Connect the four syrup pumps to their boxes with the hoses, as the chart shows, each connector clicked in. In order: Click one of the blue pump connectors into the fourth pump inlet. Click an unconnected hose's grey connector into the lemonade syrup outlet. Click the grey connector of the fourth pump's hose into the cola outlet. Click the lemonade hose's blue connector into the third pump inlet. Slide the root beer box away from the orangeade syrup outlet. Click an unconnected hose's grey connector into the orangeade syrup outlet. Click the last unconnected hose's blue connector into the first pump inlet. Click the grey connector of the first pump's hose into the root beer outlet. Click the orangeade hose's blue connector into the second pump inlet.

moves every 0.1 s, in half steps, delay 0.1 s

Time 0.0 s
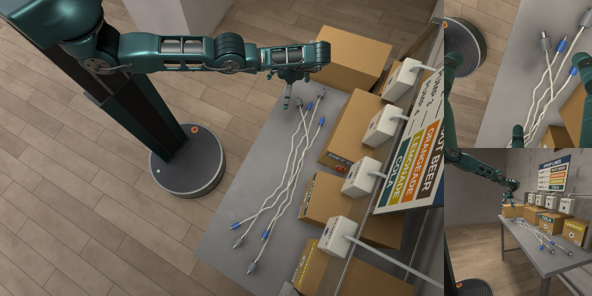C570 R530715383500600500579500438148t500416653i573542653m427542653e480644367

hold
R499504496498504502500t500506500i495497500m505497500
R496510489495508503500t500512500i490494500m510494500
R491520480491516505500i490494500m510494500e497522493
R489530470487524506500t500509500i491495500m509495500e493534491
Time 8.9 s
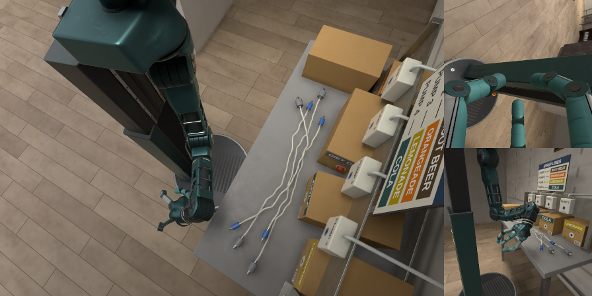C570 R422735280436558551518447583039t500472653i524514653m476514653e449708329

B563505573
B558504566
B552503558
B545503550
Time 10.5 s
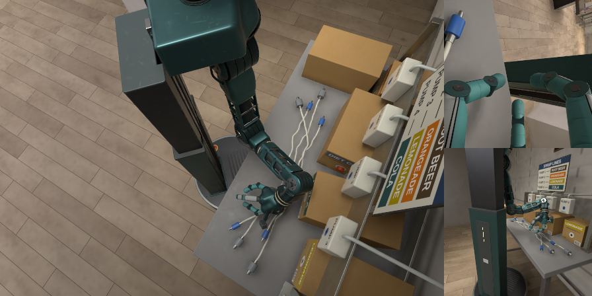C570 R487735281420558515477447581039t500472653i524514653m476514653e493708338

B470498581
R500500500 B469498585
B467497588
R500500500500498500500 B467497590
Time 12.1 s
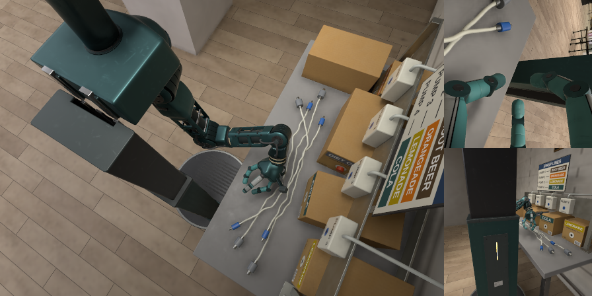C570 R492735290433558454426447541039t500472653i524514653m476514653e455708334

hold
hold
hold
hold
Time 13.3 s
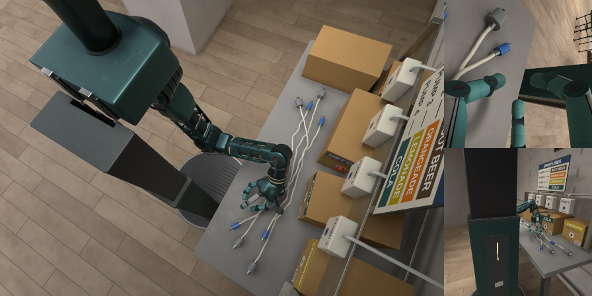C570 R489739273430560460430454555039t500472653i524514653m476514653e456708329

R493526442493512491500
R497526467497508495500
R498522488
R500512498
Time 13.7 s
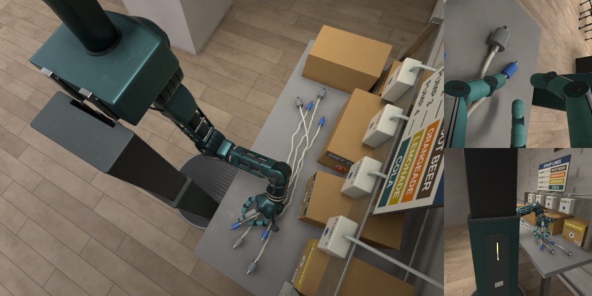C570 R488745262430562464433460562039t500472653i524514653m476514653e458707325

hold
hold
R495506495
R487514490498500500500
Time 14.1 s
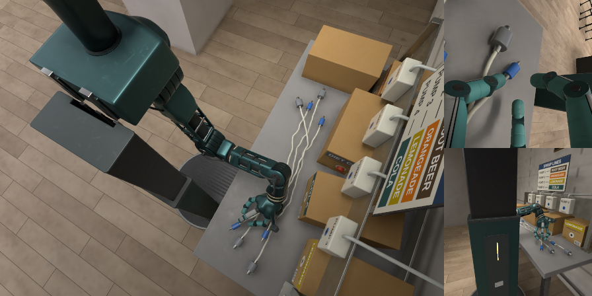C570 R488746262430562463432460562039t500472653i524514653m476514653e458707325

R477524482
R469532477
R469536477
R475534482t500504500i497498500m503498500
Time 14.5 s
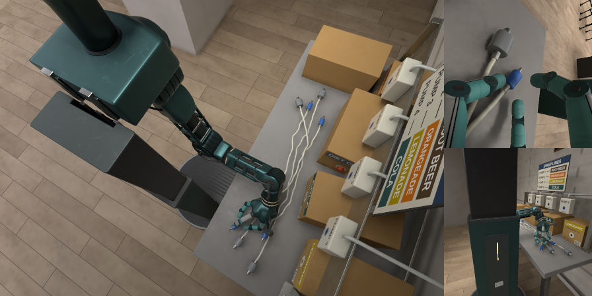C570 R483751258430561463433461563039t500472653i524514653m476514653e456707325

R482528487500502498500t500509500i493496500m508496500
R489522494t500513500i489494500m511494500
R494512497500500500500t500511500i489494500m510494500
R498506500t500508497i489494495m511494495
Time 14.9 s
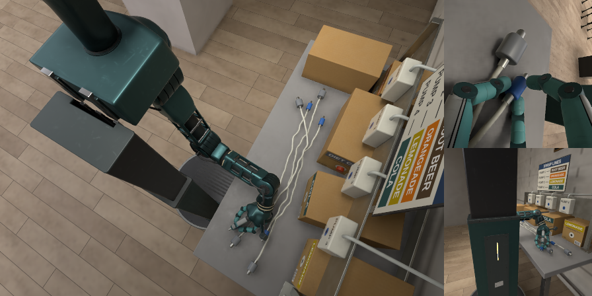C570 R480756256430562464433461563022t500482653i517510653m483510653e454708325

Rt500522488i474485483m528484482
R498508500t500534478i465480469m540477466
Rt500533479i468482472
Rt500534478i468481471m540477465
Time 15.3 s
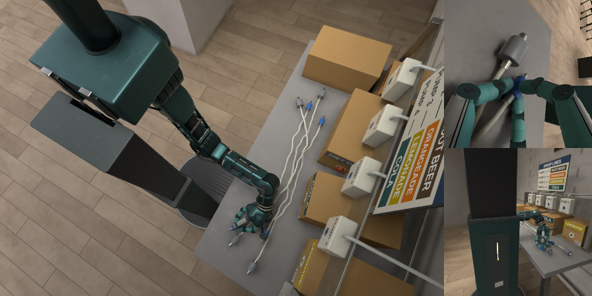C570 R480756256430561463433461563013t500484653i509505649m484509653e454707325

Rt500533478i469482473m540477466
Ri470483474
R500506502
R500502502
R500492502
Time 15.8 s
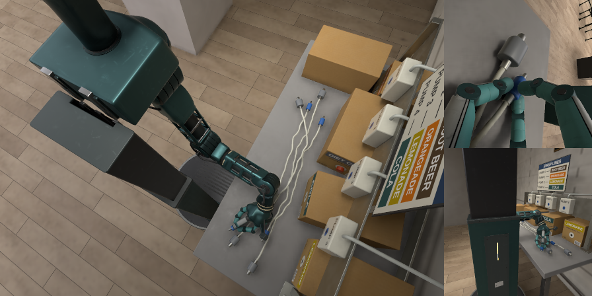C570 R479756256430561463433461563012t500484653i508504648m484509653e454707325

R500480502
R500468502t500532479i473484476m539477466
R500462500t500528484i478487483m534480474
R500466502t500523488i483490488m530483480
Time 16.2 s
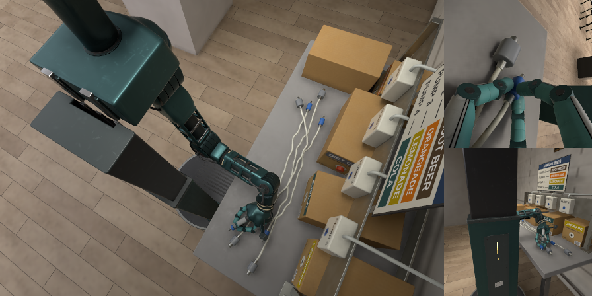C570 R479752256430562463433461563011t500484652i506503648m484509653e453708325

R500472500m529483480
R500484500
Rt500522488i484491489m528484481
R500498500t500521489i485492490m527484483
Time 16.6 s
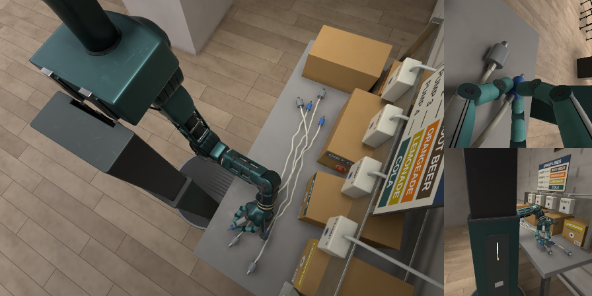C570 R479747256430562464433461563011t500484653i506503648m484509653e453708325

Ri486492490m526485483
Rt500520489i487492491m526485484
Rt500520490m525485484
R502494500500498500500t500519490i488493492m525486485
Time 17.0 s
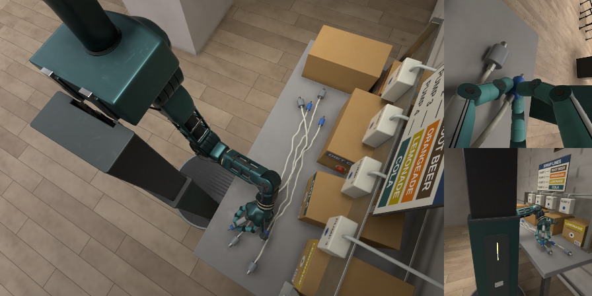C570 R479746256430562464433461563011t500484653i506503648m484509654e453708325

R506482499500494500500
R512474500500486500500
R518468499500476500500
R522468500500466500500
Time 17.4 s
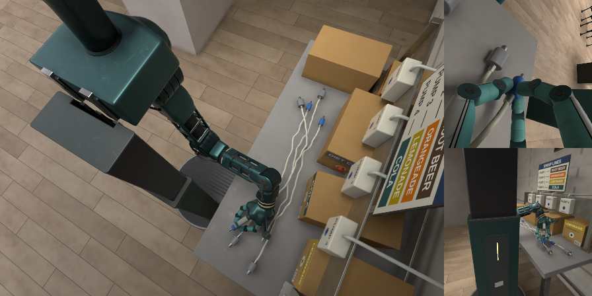C570 R481742256433562459428461558012t500483653i506503648m484509654e453708326

R526468500500462500500
R528468500500462500500
R528466500500464500500
R528466500500464500500
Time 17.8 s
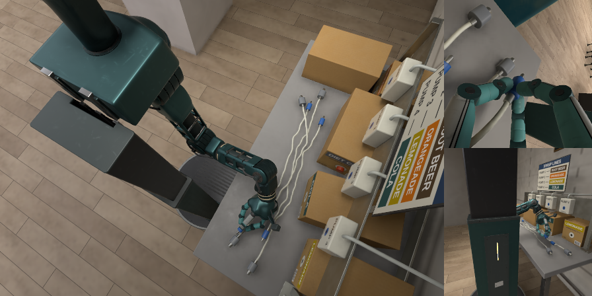C570 R487735255447562442415461537012t500483653i506503648m484509654e449709329

R528466500500462498500i489493493m524486486
R526468500498462498500
R524468502498462500500
R526468502500462500500t500518491m524486485
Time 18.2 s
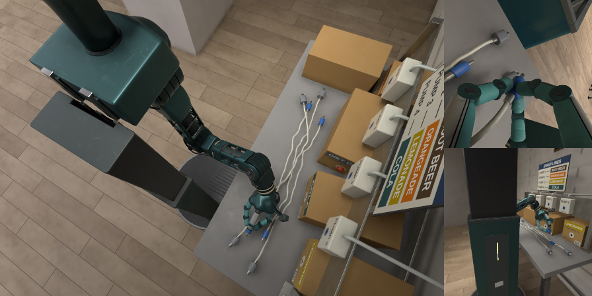C570 R494728255465562429408462512012t500484653i506503648m484509654e446709331

R528468502500462500500
R528468502498462500500
R526470504496464499500i490494493m523486486
R526470504496464499500
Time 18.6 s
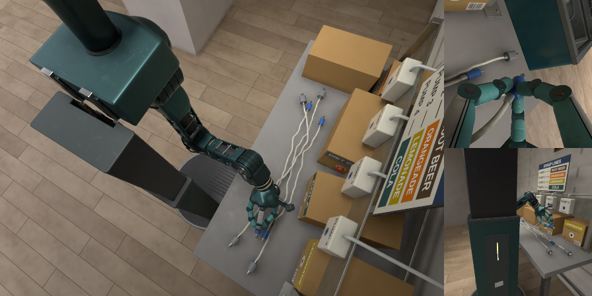C570 R500721255486561422408462487012t500483653i506503648m484509654e444709332

R528470504498462500500
R527470506498462498500
R527472506496462497500
R525474506496462499500
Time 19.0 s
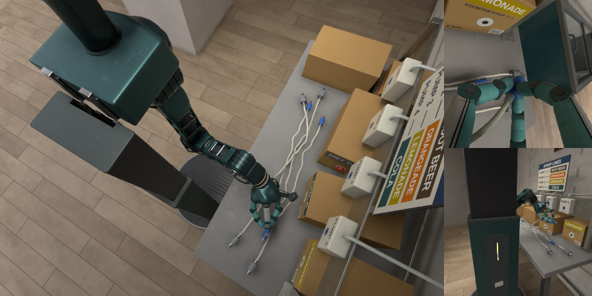C570 R507715256509559420415462463012t500483653i506503648m484509654e443709331

R525472506496464499500
R525472506494464497500
R525474506494462497500
R523476506494462497500
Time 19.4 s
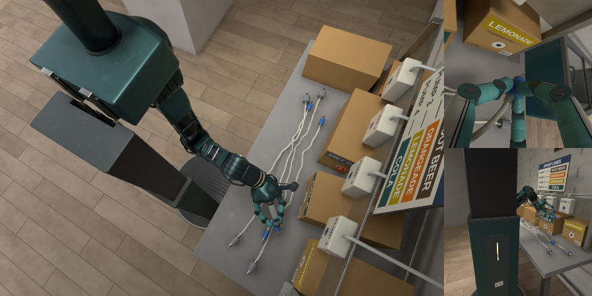C570 R513710258531556423427462443012t500483653i506503648m484509654e444709330

R523476506494464497500
R525478508494464497500
R525478508494462497500
R523478506494462497500
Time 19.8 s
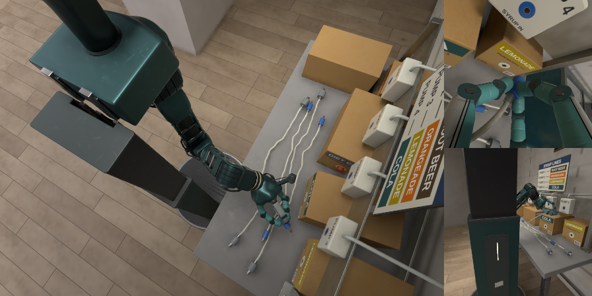C570 R519704259552552432445460427012t500483653i506503648m484509654e446709326

R523478506494464497500
R523478506494464497500
R523478506494464497500
R529482498494466497500
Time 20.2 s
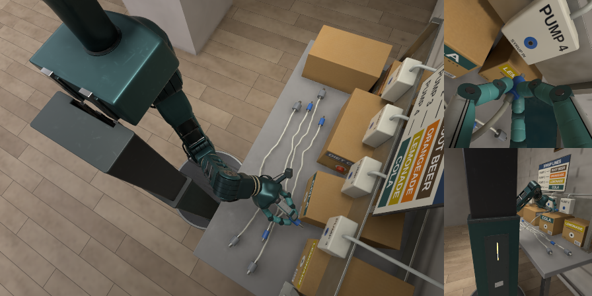C570 R524699261570547446465457417012t500483653i506503648m484509654e449708320

R538486492496474497500
R538494488498484500500
R530500489498492500500
R520502491
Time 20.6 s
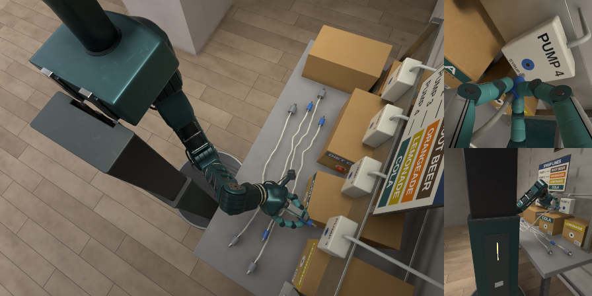C570 R532697260579545458479456413012t500483653i506503648m484509654e454705312

hold
R500500500
hold
hold
